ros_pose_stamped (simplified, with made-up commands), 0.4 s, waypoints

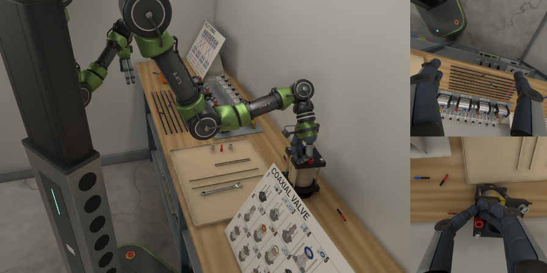R 451 -552 1050, 0 1 -100, 53 85 1, 0, tips 0 -9 146, 12 7 147, -12 7 145. L 414 320 1136, 0 0 -100, 42 91 0, 126, tips 0 75 145, 12 -74 147, -12 -74 147. Base. Camera -517 -900 1780, 65 52 -55, 63 -78 1
right_pose: {position: {x: 0.4507, y: -0.5517, z: 1.0504}, orientation: {x: 0.278, y: 0.961, z: 0.005, w: 0.001}}
right_gripper: {position: 0.0000}
right_thumb: {thumb_x: 0.0000, thumb_y: -0.0090, thumb_z: 0.1456}
right_index: {index_x: 0.0115, index_y: 0.0066, index_z: 0.1467}
right_middle: {middle_x: -0.0115, middle_y: 0.0074, middle_z: 0.1454}
left_pose: {position: {x: 0.4142, y: 0.3198, z: 1.1357}, orientation: {x: 0.216, y: 0.976, z: 0.000, w: 0.001}}
left_gripper: {position: 0.1261}
left_thumb: {thumb_x: 0.0000, thumb_y: 0.0752, thumb_z: 0.1454}
left_index: {index_x: 0.0115, index_y: -0.0741, index_z: 0.1465}
left_middle: {middle_x: -0.0115, middle_y: -0.0741, middle_z: 0.1465}
base: {forward: 0.0000, left: 0.0000, turn_left: 0.000}

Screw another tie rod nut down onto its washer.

right_pose: {position: {x: 0.4555, y: -0.5542, z: 1.0548}, orientation: {x: -0.162, y: 0.987, z: 0.002, w: -0.002}}
right_gripper: {position: 0.0024}
right_thumb: {thumb_x: 0.0000, thumb_y: -0.0088, thumb_z: 0.1455}
right_index: {index_x: 0.0115, index_y: 0.0113, index_z: 0.1480}
right_middle: {middle_x: -0.0115, middle_y: 0.0073, middle_z: 0.1454}
left_pose: {position: {x: 0.4139, y: 0.3197, z: 1.1359}, orientation: {x: 0.216, y: 0.976, z: 0.000, w: 0.001}}
base: {forward: -0.0001, left: -0.0001, turn_left: 0.000}
